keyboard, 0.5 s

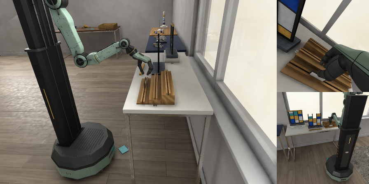R 31 468 1220, 6 100 -1, 99 -6 -16, 20, tips 20 36 149, 27 75 150, 5 75 149, -16 76 145. Base. Camera 1381, -2 46 89, 100 5 0

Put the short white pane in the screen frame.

> a2 f23 s9 j1 x1
